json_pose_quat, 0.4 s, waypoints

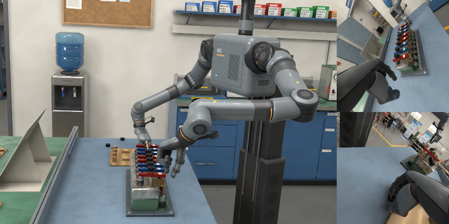R 311 -417 17, 0 0 -100, 9 100 0, 29, tips 17 24 124, 26 70 124, 6 70 125, -13 40 67. L 539 299 217, 17 4 -98, -25 97 0, 13, tips 16 -26 123, 25 -67 125, 6 -43 74, -13 -40 67. Base. Camera 1129 1417 719, -44 -87 -23, -89 45 5
{"right": {"position": [0.311, -0.417, 0.017], "rotation": [0.001, -0.046, -0.999, 0.002], "gripper": 0.029, "thumb": [0.017, 0.024, 0.124], "index": [0.026, 0.070, 0.124], "middle": [0.006, 0.070, 0.125], "ring": [-0.013, 0.040, 0.067]}, "left": {"position": [0.539, 0.299, 0.217], "rotation": [0.087, -0.126, 0.988, 0.010], "gripper": 0.013, "thumb": [0.016, -0.026, 0.123], "index": [0.025, -0.067, 0.125], "middle": [0.006, -0.043, 0.074], "ring": [-0.013, -0.040, 0.067]}, "base": [0.000, 0.000, 0.000]}

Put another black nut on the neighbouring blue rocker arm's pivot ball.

{"right": {"position": [0.311, -0.417, 0.016], "rotation": [0.000, -0.046, -0.999, 0.003], "gripper": 0.020, "thumb": [0.017, 0.029, 0.124], "index": [0.026, 0.066, 0.124], "middle": [0.006, 0.064, 0.125]}, "left": {"position": [0.538, 0.299, 0.217], "ring": [-0.013, -0.040, 0.066]}}
